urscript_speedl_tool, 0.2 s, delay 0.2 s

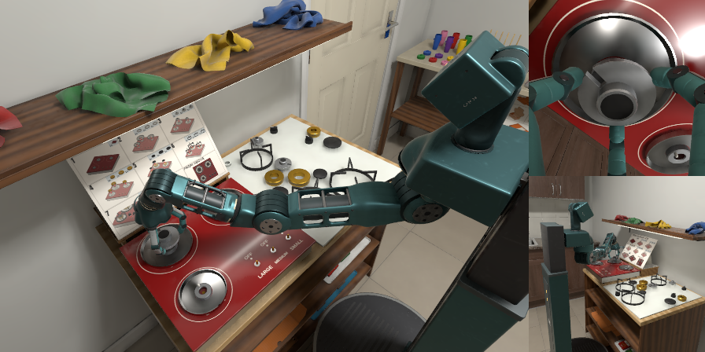R -327 719 551, -1 100 0, 90 0 -45, 74, tips 0 -45 152, 40 23 152, -39 22 152. Base. Camera 834, -4 67 74, 100 6 0

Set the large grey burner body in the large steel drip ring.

speedl(in_tool([0.000, 0.000, 0.000, 0.00, 0.00, 0.00]), a=5)
rq_move(152)
set_thumb([0.000, 0.000, 0.000])
set_index([0.000, 0.000, 0.000])
set_middle([0.000, 0.000, 0.000])
set_base([0.000, 0.000, 0.00])
